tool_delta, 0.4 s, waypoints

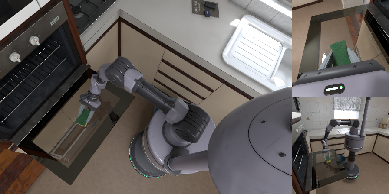R -231 1158 297, -36 71 -61, -86 0 51, 53. Camera 1939, 12 93 36, 99 -13 0

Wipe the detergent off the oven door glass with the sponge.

R545484545500500500498
